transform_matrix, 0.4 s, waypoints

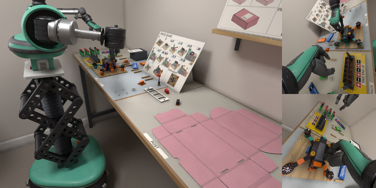R 421 79 91, 1 1 -100, 18 98 1, 0, tips 27 48 120, 23 52 124, 5 53 124, -10 40 60, -20 40 54. L 384 354 185, 0 0 -100, -64 77 -1, 21, tips 15 -22 125, 15 -72 125, 6 -44 75, -10 -40 66, -21 -39 60. Base. Camera 2 -1163 494, 40 79 -47, 89 -46 -1
right matrix: -0.984 0.180 0.006 0.421 0.180 0.984 0.006 0.079 -0.005 0.007 -1.000 0.091; gripper: 0.000; thumb: 0.027 0.048 0.120; index: 0.023 0.052 0.124; middle: 0.005 0.053 0.124; ring: -0.010 0.040 0.060; little: -0.020 0.040 0.054
left matrix: -0.772 -0.635 0.005 0.384 -0.635 0.772 -0.003 0.354 -0.002 -0.006 -1.000 0.185; gripper: 0.021; thumb: 0.015 -0.022 0.125; index: 0.015 -0.072 0.125; middle: 0.006 -0.044 0.075; ring: -0.010 -0.040 0.066; little: -0.021 -0.039 0.060
base: 0.000 0.000 0.000

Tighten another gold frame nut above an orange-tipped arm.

right matrix: -0.984 0.181 0.006 0.421 0.181 0.984 0.005 0.078 -0.005 0.006 -1.000 0.091; gripper: 0.015; thumb: 0.022 0.028 0.123; index: 0.023 0.059 0.124; middle: 0.007 0.061 0.124; little: -0.020 0.040 0.055
left matrix: -0.772 -0.635 0.005 0.384 -0.635 0.772 -0.003 0.354 -0.002 -0.005 -1.000 0.185; thumb: 0.016 -0.022 0.125; middle: 0.005 -0.044 0.075; ring: -0.010 -0.040 0.067
